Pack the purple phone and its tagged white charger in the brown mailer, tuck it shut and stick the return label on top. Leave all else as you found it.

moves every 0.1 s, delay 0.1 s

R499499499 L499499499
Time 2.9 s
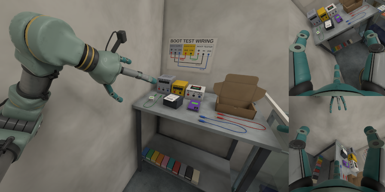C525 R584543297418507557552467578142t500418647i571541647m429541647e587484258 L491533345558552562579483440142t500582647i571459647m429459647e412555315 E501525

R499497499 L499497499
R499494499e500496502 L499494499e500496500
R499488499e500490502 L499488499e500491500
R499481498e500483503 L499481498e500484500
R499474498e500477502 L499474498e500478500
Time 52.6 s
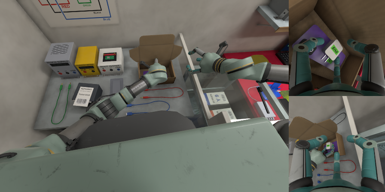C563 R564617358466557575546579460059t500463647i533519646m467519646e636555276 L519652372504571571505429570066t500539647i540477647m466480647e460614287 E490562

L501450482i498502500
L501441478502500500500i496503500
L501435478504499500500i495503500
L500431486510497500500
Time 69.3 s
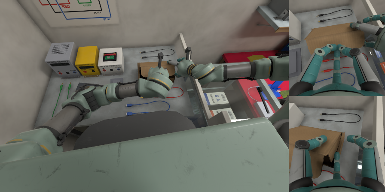C563 R545635367466558574586551499059t500462647i533519646m468519647e621565300 L518624345510564576590462520000t500507647i506496648m493496647e445605297 E490562

R499503496501501500500t500501500 L497507502500501500500
R498503495501502500500 L495513504500502500500
R498503494 L495515505i493504496
L497515505
L498514505t500495497i494504496
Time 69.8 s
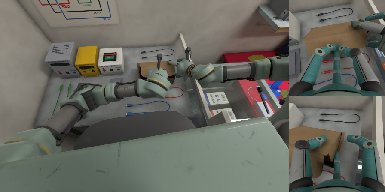C563 R545635367467557575586551498059t500462647i533519646m468520647e621566300 L517627346511564576590462519000t500506647i506496648m493496647e443605297 E490562

R499503496500500500500m487506500 L498514506
R498503496501498498500m486505500 L498513506
R497503496502497496500 L499512506
R496503496503495494500 L499510506t500495498i494503497
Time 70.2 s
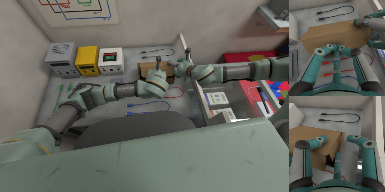C563 R545635366468557575586551498059t500463647i533519646m469520647e621566300 L517631348512564576591462519000t500507647i506496647m493496647e441604298 E490562

R495503496503494492500m485504500 L499509506
R494503495505491488500 L499509504t500496498
R492503494506488485500t500499500 L499508503
R492504494507487483500m486504501 L499508501t500496497i495502497
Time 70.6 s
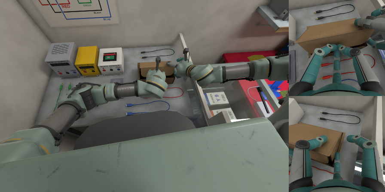C563 R544635366468557575590544505059t500463647i533519646m468520647e620566301 L517634350512564576591462519000t500507647i506496647m493496647e441604298 E490562

R491504494508486482500 L499506500
R491504493508486482500m487503501 L499506499
R491505493508486482500m488503501 L499504498
R492506493508486482500 L499502497
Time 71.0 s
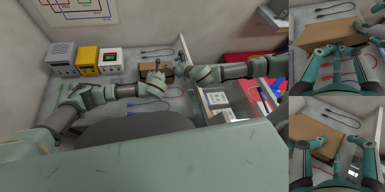C563 R542635365468557576594527520060t500464646i533519646m466519646e618564304 L517637350512564576591462519000t500507646i505495647m492496647e441604298 E490562

R492506492507486482500t500497501 L497498494
R493507492508485481500t500496501m489504502 L493493487i496504497
R493508491508485480500t500495501m490504502 L487489481500499498500t500495498
R493508491508484479500t500495501e488496512 L480484477500496494500i495504497
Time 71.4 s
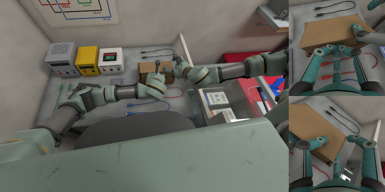C563 R540635364468557576594507535059t500465646i533519646m465519646e616563306 L517638348512564576591462519000t500507646i505495647m492496647e440605297 E490562

R494508492508484480500t500495501e488495512 L474482477500492490500
R494508492508485480500t500495501m489504502 L471480481501489486500t500498499i497503498m503501498
R495508493508486481500 L470481485501487483500t500504499i503499499m498499499
R496508493507487482500t500495500m489502502 L470481489501486482500t500507500i506498500m496497500
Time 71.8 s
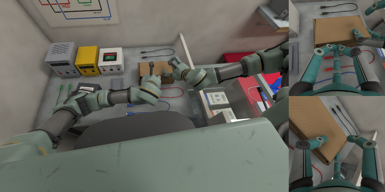C563 R538636362468557575586485549060t500463647i533519646m467521647e613561309 L510633342513564576586455524000t500507647i506495647m492496647e435610293 E490562

R497508494507487484500m490501502 L471481490501485481500i505498500
R498508494506488485500 L471482491500485482500t500506501i506497501m495497501
R499507495506489487500m490500501 L473483491500486483500t500505500i505497500m495497500
R499507496505490488500t500499500i498499500m498497500 L477485493500488486500t500505500i505497500m495497500
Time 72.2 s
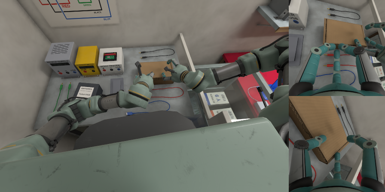C563 R537638360468557576575466557062t500460646i533519646m467521647e611560312 L502627339513561578571439535011t500514647i511493647m488493647e428614287 E490562

R500506497504492490500t500503500i496497499m504495499 L482489494501491489500t500504500i504498500m496498500
R500505497503494492500 Lt500505500i505497500m495497500
R500503498502496494500t500503500m503496499 L494496498t500505500i505497500m496498500
Rm501498499 Lt500505500i505497500m495497500
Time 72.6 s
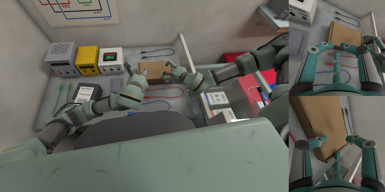C563 R536639359467557575565456562055t500463646i530517646m470519646e609560313 L496624337512559580558431542023t500520647i517490647m483490646e425617282 E490562

Rt500497501i504502501m497502500 L499498499
Rt500496501 Lm498499500
R502499499499501500500t500495501m497502501 Lt500502500i502499500m498499500
R502489496497505505500t500494501
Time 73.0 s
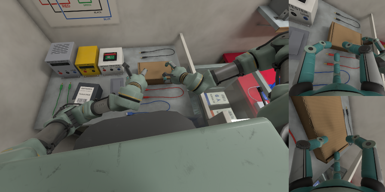C563 R536639359467557575563454563055t500465646i531518646m469518646e609559314 L495623337512559580557430542033t500524647i521488647m479488646e425617282 E490562

R503478494494510511500
R503466494491515519500t500495501m498500500
R504460499489518524500t500500501m499500500
R506461505487520527500t500502500
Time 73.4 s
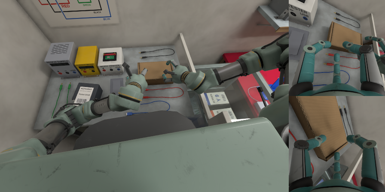C563 R537635358468558575571462560061t500460647i533518647m467519647e611558311 L495623337512559580558430542036t500526647i523487647m477487647e425617281 E490562

R507465512486521528500
R509469517485522529500
R509471519484522529500
R510472520484522530500
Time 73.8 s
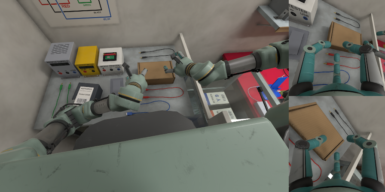C563 R540623361467559574590497543060t500461647i533518647m467519647e619552305 L495623337512559580558430542036t500526647i523487647m477487647e425617281 E490562

R510472519485521529500
R510473518485520528500
R509476516487518525500
R506481512490514519500
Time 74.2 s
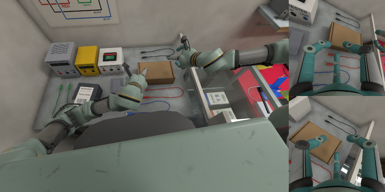C563 R542617366465560572593527523060t500461647i533518647m467519647e622550301 L495623337512559580558430542036t500526647i523487647m477487647e425617281 E490562

R504487508493510513500
hold
hold
R499497499
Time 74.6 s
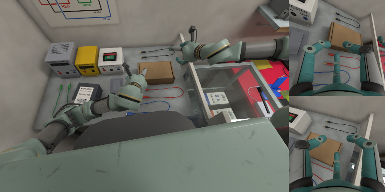C563 R544612370464560571589545508060t500461647i533518647m467519647e623548299 L495623337512559580558430542036t500526647i523487647m477487647e425617281 E490562

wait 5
L499499498
hold
hold
Le503504495
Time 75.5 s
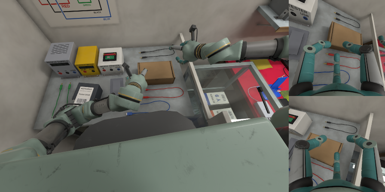C563 R544612370464560571589545507060t500461647i533518647m467519647e624548299 L495623337512559580558430542036t500526647i523487647m477487647e425617281 E490562

L500499498500500499500e510513485
Le518522474
L500498499e524527467
Le529528464
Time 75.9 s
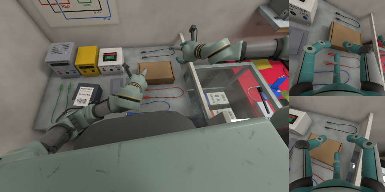C563 R544612370464560571589545507060t500461647i533518647m467519647e624548299 L495624337513559580557430543036t500526647i523487647m477487647e427621278 E490562

Le532526463
Le535524463
R499499499 Le529518470
hold
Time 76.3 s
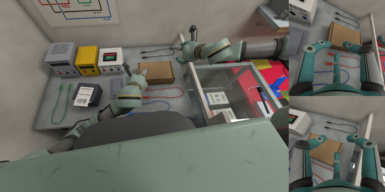C563 R544612370464560571589545507060t500461647i533518647m467519647e623548300 L495623337513559580557430543036t500526647i523487647m477487647e435629266 E490562

L498499498
hold
hold
L499499499
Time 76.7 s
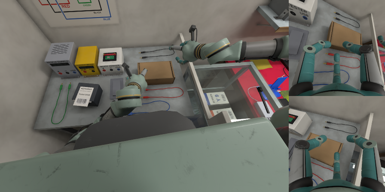C563 R544612370464560571589545507060t500461647i533518647m467519647e623548300 L495623337513559580557430542036t500526647i523487647m477487647e440632261 E490562

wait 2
B496501506
B488504519
B477507536
B468510551
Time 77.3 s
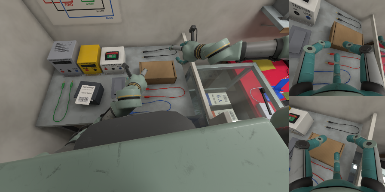C563 R544613370463561571589546507060t500461647i533518647m467519647e624548297 L495624336513559580557430543036t500526647i523487647m477487647e440632261 E490562

B460512563
B454514571
B450515576
B450514577
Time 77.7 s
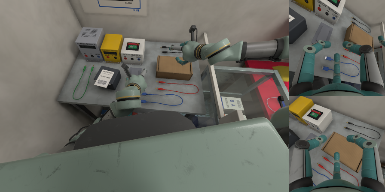C563 R544612370464560571589545507060t500461647i533518647m467519647e627548298 L495623336513559580557430542036t500526647i523487647m477487647e442632264 E490562

B453513574
B458512566
B465511555
B474508540
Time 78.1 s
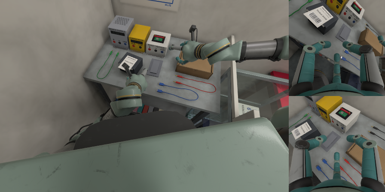C563 R545612371464560571589545507060t500461647i533518647m467519647e626548300 L496623337513558580557429542036t500526647i523487647m477487647e442632265 E490562

B485505524
hold
hold
hold
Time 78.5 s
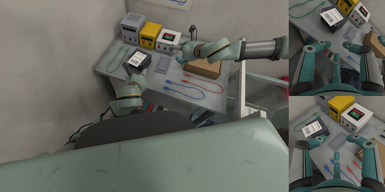C563 R545612371464560571589545507060t500461647i533518647m467519647e624548302 L495623338513558580557429542036t500526647i523487647m477487647e440632263 E490562

hold
hold
hold
hold
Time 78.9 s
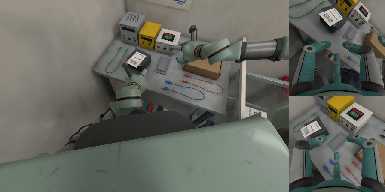C563 R544612370464560571589545507060t500461647i533518647m467519647e623548299 L495624337513559580557430542036t500526647i523487647m477487647e440632261 E490562

hold
hold
hold
hold
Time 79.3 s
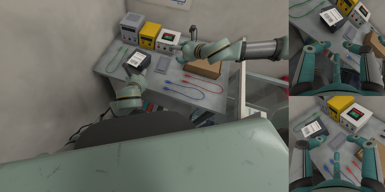C563 R544612371464560571589545507060t500461647i533518647m467519647e623548300 L495624337513559580557430542036t500526647i523487647m477487647e440632261 E490562

hold
hold
L493499508501503498500
L486500520503506496500
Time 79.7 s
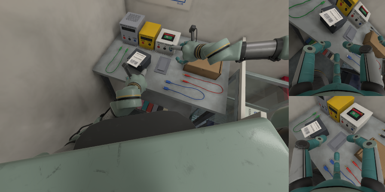C563 R544612370464560571589545507060t500461647i533518647m467519647e623548300 L495624337513559580557429542036t500526647i523487647m477487647e439632262 E490562

L475501536504511493500
L467501548506515491500
L462501555507517489500e415462522
L459501558507518488500t500499500i498501500m501501500e421458518
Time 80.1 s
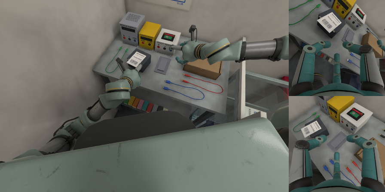C563 R544612370464560571589545507060t500461647i533518647m467519647e623548300 L488624350528553580556424532036t500526647i523487647m477487647e419624268 E490562

L460507555505515484500i499501500m501500500e430456514
L463514548502510480500e442458512
L470525532497502476500t500499500i499500500m501500500
L478532516492495474500i499501500
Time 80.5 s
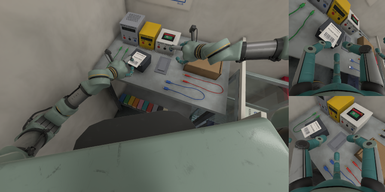C563 R545612370464560571589545507060t500461647i533518647m467519647e624548299 L480627364544545577548415522034t500525647i522488647m478487646e404615272 E490562

L487532503490492478500t500496499i495503498m504503499
L493525498491492483500t500499500i499500500m501501500
L497515497494495490500
Li502499501
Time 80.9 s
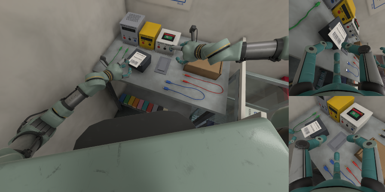C563 R545612370464560571589545507060t500461647i533518647m467519647e624548299 L476636366549542576526409533029t500523646i519489646m480489646e400615269 E490562

L499503498499499498500t500501500
hold
hold
hold
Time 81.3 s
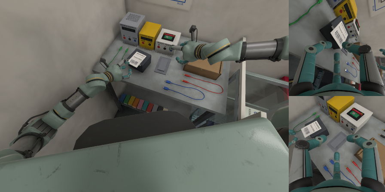C563 R545612370464560571589545507060t500461647i533518647m467519647e624548299 L475638366549542576523409535031t500524646i521488647m480488646e401616267 E490562

L503504504
L507510510
L510514516
L512514519
L512510518e514495520
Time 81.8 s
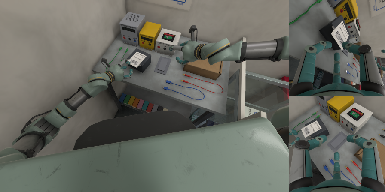C563 R545612370464560571589545507060t500461647i533518647m467519647e624548299 L477640369549542576523409535031t500524646i521488647m480488646e403616269 E490562

L511505517e511493521
L509501515
L508499512
L505498508
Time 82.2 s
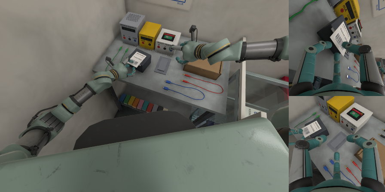C563 R545612370464560571589545507060t500461647i533518647m467519647e624548299 L481643374549542576523409535031t500524646i521488647m480488646e407615274 E490562

hold
hold
Lt500496500i496502500m503502500
Lt500495500i495503500m504502500
